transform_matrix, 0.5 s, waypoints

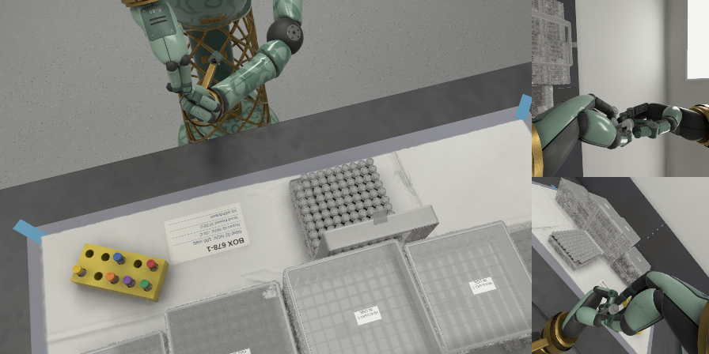R 468 -89 193, -1 0 -100, 100 6 -1, 10, tips 13 23 104, 13 55 105, 5 37 62. L 482 -105 193, 4 -56 83, -88 -41 -24, 0, tips 15 -36 102, 15 -35 56, 5 -34 51. Camera 891 -72 705, -43 10 -90, 26 97 -2
right matrix: -0.064 0.998 -0.009 0.468 0.998 0.064 0.000 -0.089 0.000 -0.009 -1.000 0.193; gripper: 0.010; thumb: 0.013 0.023 0.104; index: 0.013 0.055 0.105; middle: 0.005 0.037 0.062
left matrix: -0.471 -0.881 0.038 0.482 0.721 -0.410 -0.559 -0.105 0.508 -0.235 0.829 0.193; gripper: 0.000; thumb: 0.015 -0.036 0.102; index: 0.015 -0.035 0.056; middle: 0.005 -0.034 0.051

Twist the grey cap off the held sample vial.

right matrix: 0.337 0.941 -0.001 0.468 0.941 -0.337 -0.001 -0.088 -0.002 -0.001 -1.000 0.193; thumb: 0.012 0.023 0.104
left matrix: -0.471 -0.881 0.039 0.482 0.721 -0.410 -0.559 -0.104 0.509 -0.235 0.828 0.193; thumb: 0.014 -0.058 0.092; index: 0.014 -0.030 0.054; middle: 0.005 -0.030 0.050
